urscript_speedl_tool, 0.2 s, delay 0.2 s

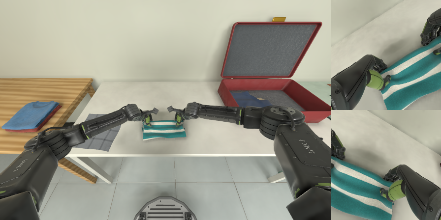R 73 596 459, -21 97 -11, 1 12 99, 22, tips 16 31 123, 21 67 126, 4 68 125, -13 68 122, -27 70 109. L -97 595 448, 20 97 -11, -1 -11 -99, 11, tips 18 -40 121, 21 -65 124, 4 -66 124, -12 -66 122, -27 -67 109. Base. Head 0 46. Camera 626, 0 72 69, 100 0 0

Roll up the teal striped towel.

speedl(in_tool([-0.003, -0.010, -0.001, 0.00, 0.00, 0.00]), a=5) # right
rq_move(255) # right
set_thumb([0.009, 0.081, -0.046]) # right
set_index([-0.004, -0.047, -0.020]) # right
set_middle([0.005, -0.025, -0.010]) # right
set_ring([0.000, -0.007, 0.001]) # right
set_little([-0.001, -0.006, 0.000]) # right
speedl(in_tool([-0.001, 0.013, 0.002, 0.00, 0.00, 0.00]), a=5) # left
rq_move(255) # left
set_thumb([0.000, -0.009, -0.004]) # left
set_index([0.001, 0.011, -0.003]) # left
set_middle([0.004, 0.009, -0.003]) # left
set_ring([0.000, 0.006, 0.001]) # left
set_little([0.000, 0.005, 0.000]) # left
set_base([0.000, 0.000, 0.00])
set_head([0.00, 0.00])
